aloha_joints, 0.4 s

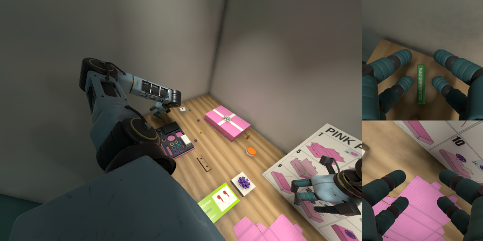R joints 82 24 -82 92 -97 94 -64, 478 -55 116, 0 0 -100, 65 -76 0, 36, tips 19 -26 131, 19 26 131, -19 26 131, -19 -26 131. L joints 42 104 -75 110 50 -85 -137, 251 649 63, -26 67 -69, 93 36 0, 23, tips 19 20 131, 19 -20 131, -19 -20 131, -19 20 131. Torso joints 643. Base. Head 60 46. Camera 94 71 564, 35 60 -72, 86 -51 0
[0.737, 1.808, -1.308, 1.924, 0.869, -1.486, -2.389, 0.21, 0.019, 0.020, 0.131, 0.019, -0.020, 0.131, -0.019, -0.020, 0.131, -0.019, 0.020, 0.131, 1.428, 0.427, -1.438, 1.602, -1.702, 1.645, -1.110, 0.33, 0.019, -0.026, 0.131, 0.019, 0.026, 0.131, -0.019, 0.026, 0.131, -0.019, -0.026, 0.131, 0.643, 0.000, 0.000, 0.000, 1.041, 0.804]

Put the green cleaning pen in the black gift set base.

[0.709, 1.767, -1.338, 1.886, 0.848, -1.453, -2.347, 0.21, 0.019, 0.020, 0.130, 0.019, -0.020, 0.131, -0.019, -0.020, 0.131, -0.019, 0.020, 0.131, 1.428, 0.427, -1.438, 1.602, -1.702, 1.645, -1.111, 0.32, 0.019, -0.026, 0.131, 0.019, 0.026, 0.131, -0.019, 0.026, 0.131, -0.019, -0.026, 0.131, 0.643, 0.000, 0.000, 0.000, 1.038, 0.804]
